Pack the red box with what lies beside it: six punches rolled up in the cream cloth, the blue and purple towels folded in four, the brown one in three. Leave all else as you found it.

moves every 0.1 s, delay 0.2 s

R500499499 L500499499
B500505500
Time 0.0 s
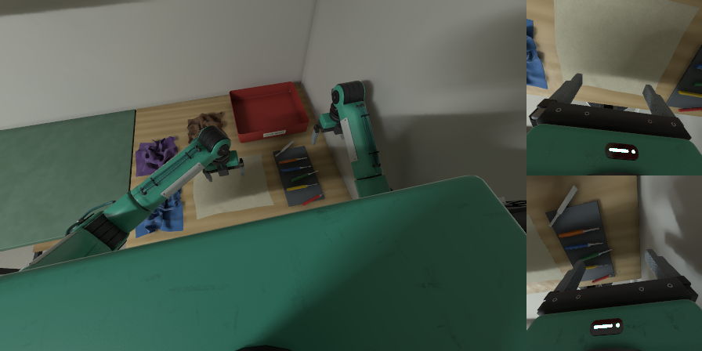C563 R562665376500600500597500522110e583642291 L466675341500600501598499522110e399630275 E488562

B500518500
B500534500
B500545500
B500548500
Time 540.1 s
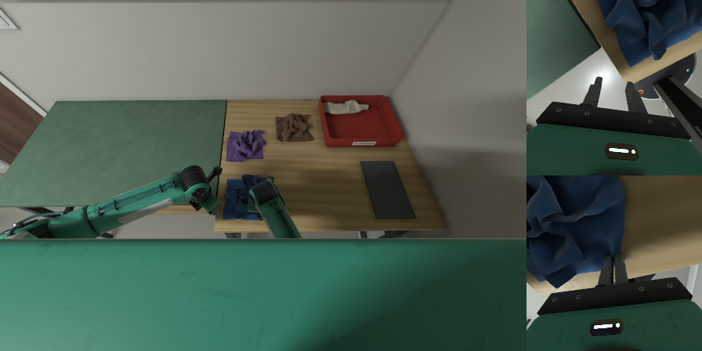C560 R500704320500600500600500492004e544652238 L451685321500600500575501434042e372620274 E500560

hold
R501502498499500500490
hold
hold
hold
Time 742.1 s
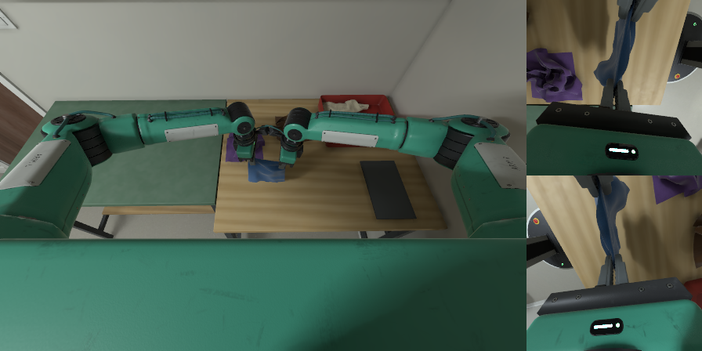C560 R516662354486599501511501599005e609588320 L491661357513599498489500401005e399589323 E500560

R500495504500493500500 L500495497500493500500
R500497502500496500500 L499497498500496500500
hold
hold
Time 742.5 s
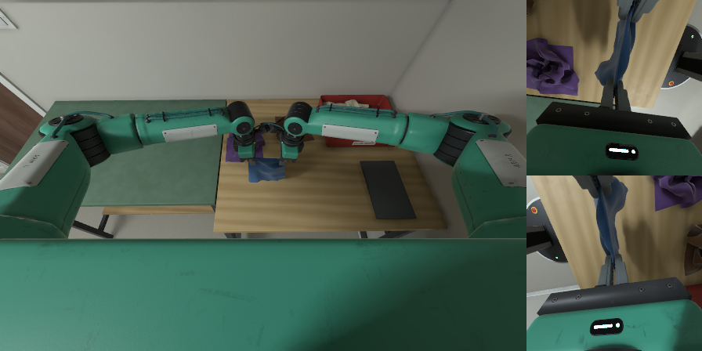C560 R516660356486599499501501600005e608586321 L491659356513599499500499400005e398589322 E500560

L500499498
hold
hold
hold
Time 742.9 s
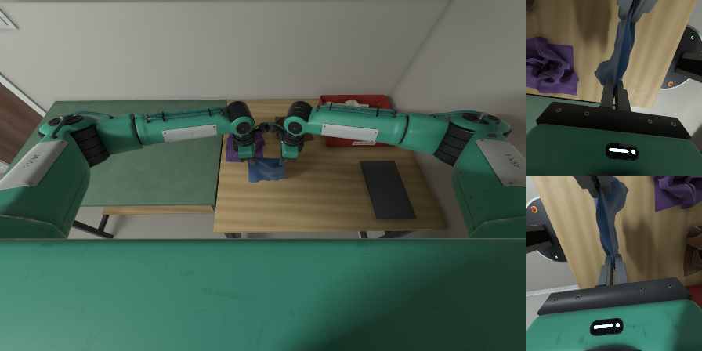C560 R516660356486599499500501600005e608586321 L491659356514599499501499400005e398589322 E500560

hold
hold
hold
hold
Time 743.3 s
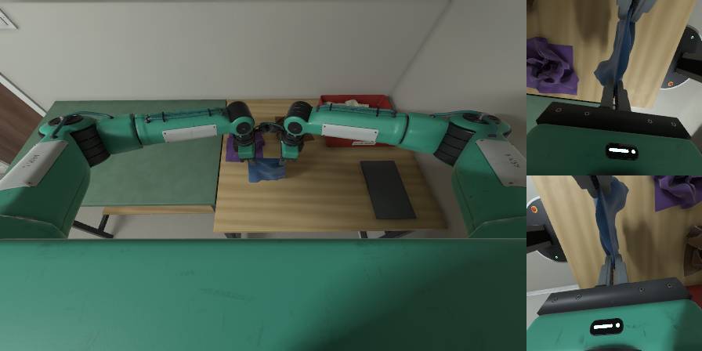C560 R516660356486599499500501600005e608586321 L491659356514599499501499400005e398589322 E500560

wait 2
R500496503501499500500 L500496503501499500500
R500493508502498499500 L500493507502498500500
R501490512502498499500 L500491511502498500500
R501490514502497500500 L500491513502498500500
R502489517503497500500 L501490515503497500500
R503489520503497500500 L502490517503496500500
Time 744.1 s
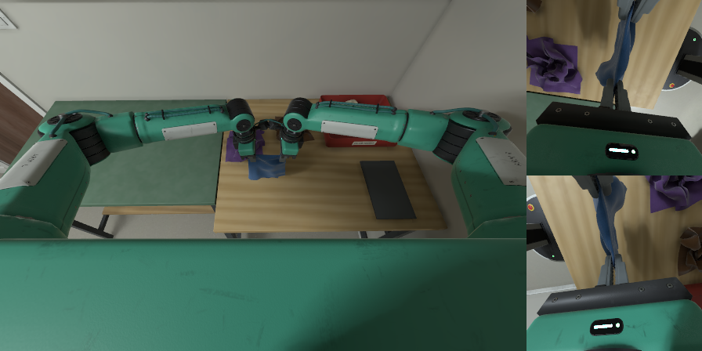C560 R516658359487599501498499600005e607585322 L491657359514599502503501400005e398588323 E500560

R503489521503496500500 L503489518503496500500
R503490523503496499500e494491506 L503490520503496500500
R504490525504496499500e492491507 L504490522504496499500
R505490527504496500500e494493505 L504491523504496499500
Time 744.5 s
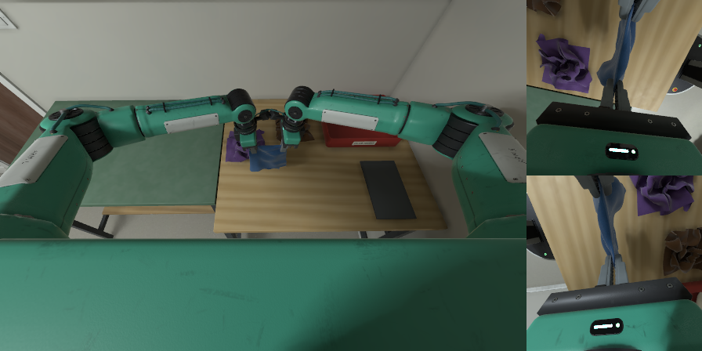C560 R517654367486599503493496600005e606582324 L492654365514599505507504400005e400587325 E500560

R506491528504496500500e493495505 L505491524504496500500
R507492529504496500500e492496505 L507492524505495500500
R507493530505495499500e491497505 L508493525505495500500
R507494530505495499500e491496505 L508494526504496500500
